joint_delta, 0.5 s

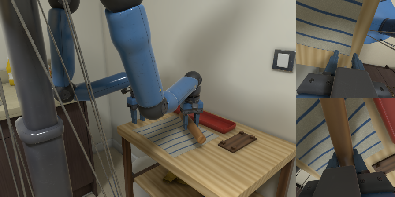R joints -20 15 83 0 -98 -43, 499 -60 56, 0 0 -100, 90 -44 0, 40. L joints -17 -13 116 0 -103 -70, 339 138 63, 0 0 -100, -100 -6 0, 39. Torso joints 789. Base. Camera -226 -747 559, 54 77 -35, 81 -59 -2

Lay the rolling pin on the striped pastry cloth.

R416476525501498384494 L501500501500499472500 B500500500
